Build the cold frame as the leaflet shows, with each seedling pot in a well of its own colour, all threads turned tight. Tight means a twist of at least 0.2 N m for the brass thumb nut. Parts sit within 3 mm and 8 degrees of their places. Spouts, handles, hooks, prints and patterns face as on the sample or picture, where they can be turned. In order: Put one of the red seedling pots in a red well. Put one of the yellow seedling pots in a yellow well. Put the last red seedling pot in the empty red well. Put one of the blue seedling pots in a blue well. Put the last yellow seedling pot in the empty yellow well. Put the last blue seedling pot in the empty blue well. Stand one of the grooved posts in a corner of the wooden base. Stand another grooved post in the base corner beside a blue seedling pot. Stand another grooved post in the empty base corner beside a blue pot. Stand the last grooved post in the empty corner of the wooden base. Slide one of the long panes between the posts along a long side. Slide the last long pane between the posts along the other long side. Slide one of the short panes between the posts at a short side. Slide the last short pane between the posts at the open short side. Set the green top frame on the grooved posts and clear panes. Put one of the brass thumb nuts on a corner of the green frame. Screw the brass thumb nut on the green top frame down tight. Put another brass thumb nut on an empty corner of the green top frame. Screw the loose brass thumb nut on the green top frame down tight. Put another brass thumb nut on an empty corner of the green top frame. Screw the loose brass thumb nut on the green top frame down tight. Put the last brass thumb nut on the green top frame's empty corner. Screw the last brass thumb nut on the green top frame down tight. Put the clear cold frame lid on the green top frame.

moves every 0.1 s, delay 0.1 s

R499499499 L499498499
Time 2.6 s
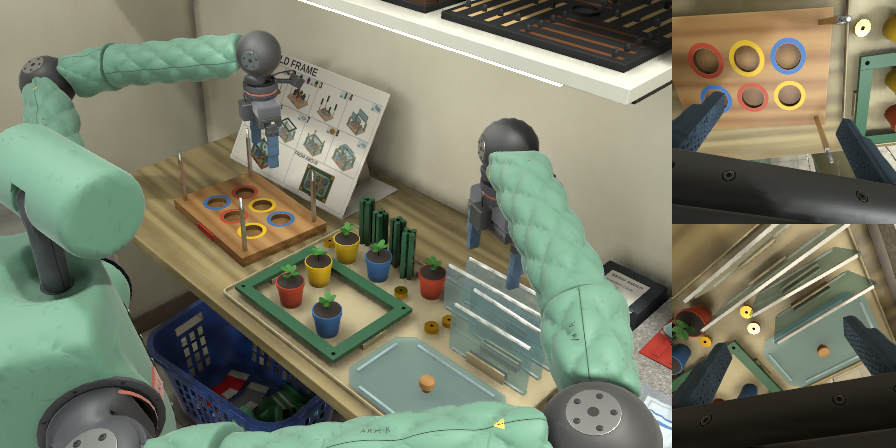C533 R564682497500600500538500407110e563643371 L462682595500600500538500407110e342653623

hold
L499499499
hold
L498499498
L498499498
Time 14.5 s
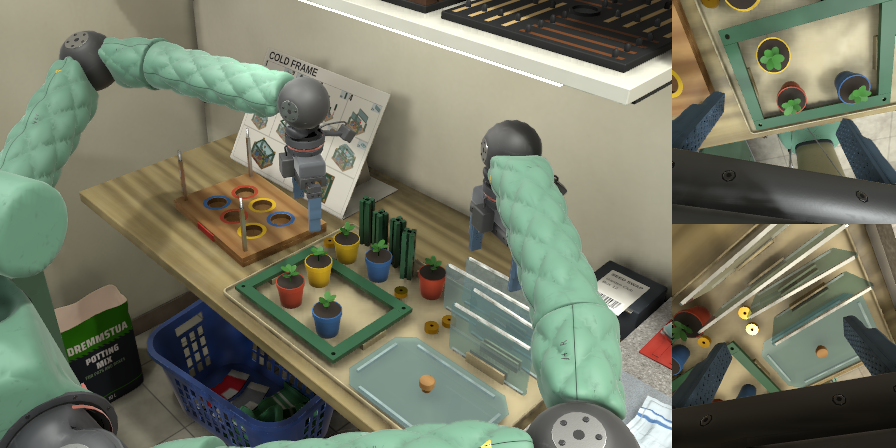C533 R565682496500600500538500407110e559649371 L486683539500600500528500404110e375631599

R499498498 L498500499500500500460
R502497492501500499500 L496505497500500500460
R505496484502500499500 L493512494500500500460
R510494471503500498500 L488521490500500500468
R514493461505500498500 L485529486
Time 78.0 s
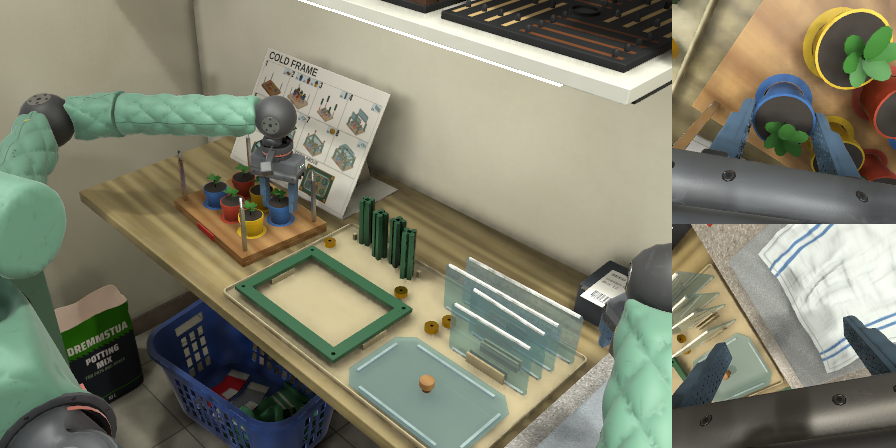C533 R596671421515594531540523411110e535669300 L468717597500600500408500540054e342670610

hold
L499499500500500500510
L499499500500500500509
hold
hold
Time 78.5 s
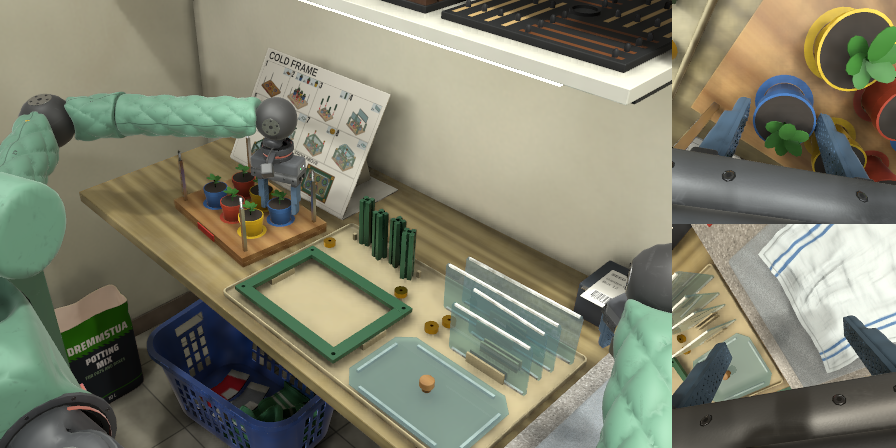C533 R596671421515594531540523411110e535669300 L468717597500600500408500540063e343670610

L498494500
L498485501
L499471501e507488499
L500457500e508484499
L503447498e513480498
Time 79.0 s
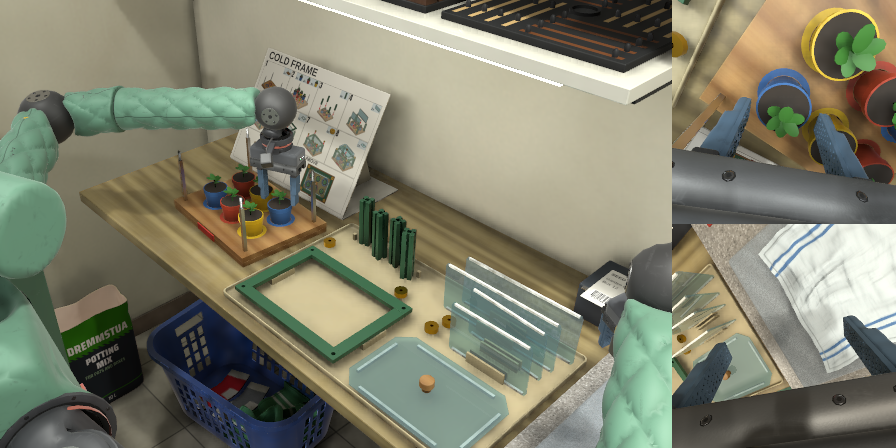C533 R596671421515594531540523411110e535669300 L468706598500600500408500540063e343665610

L507445496500498500500e518481498
L513453495500494500500e524481497
L518461494500489500500
L519474493500484500500
L519482493500482500500
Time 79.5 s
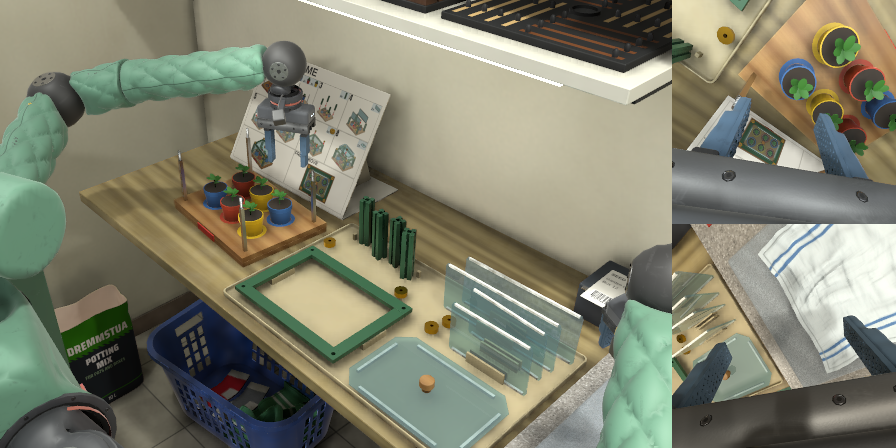C533 R596671421515594531540523411110e535669300 L476684595500600500403500526063e353656608

L518490493500481500500
L517495493500481500500
L517497493500481499500e522494497
L518498493500481499500e523493496
L518499494500481500500
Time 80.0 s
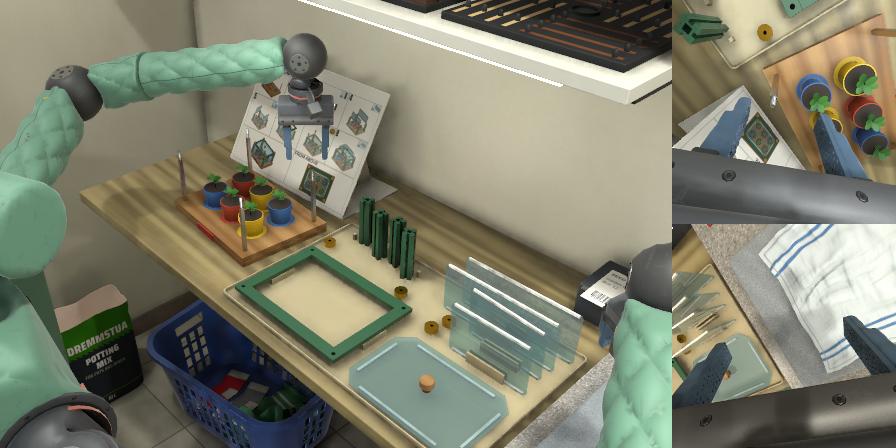C533 R596671421515594531540523411110e535669300 L486682591500600500400500491063e363651607

L518502493500481500500
L518503493500481500500
L518504494500481500500
L518504493500481500500
L517504493500481499500e523497495
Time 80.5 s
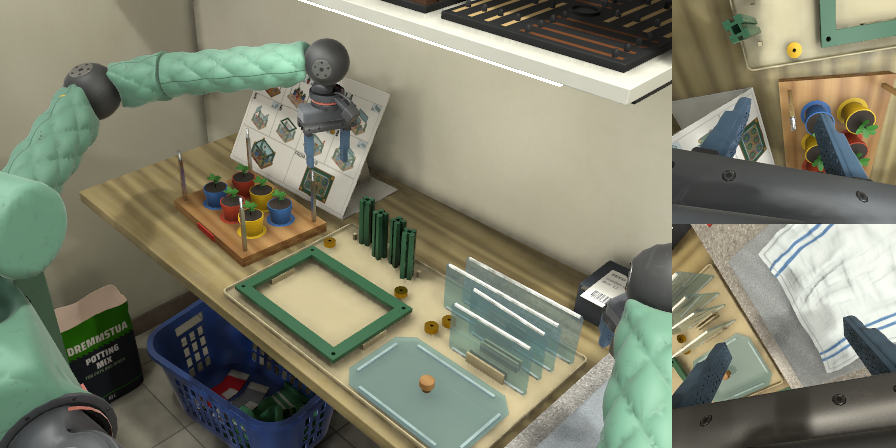C533 R596671421515594531540523411110e535669300 L497684588499600499409499458063e373650605

L517504493500481499500
L517505494500481499500
L518507494500482500500
L518507494500481500500
L520509492500482500500
